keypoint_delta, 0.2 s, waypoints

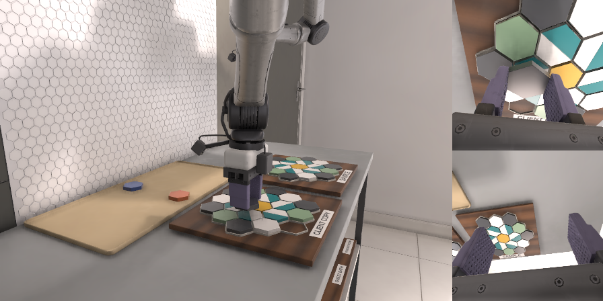R 100 44 1195, 0 100 0, 47 0 88, 94. L 39 244 618, 0 100 0, 48 0 88, 47. Base. Camera 309, 0 23 97, 100 0 0

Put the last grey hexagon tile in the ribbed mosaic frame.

R500500500 L546501478497500492507500508 B500500500
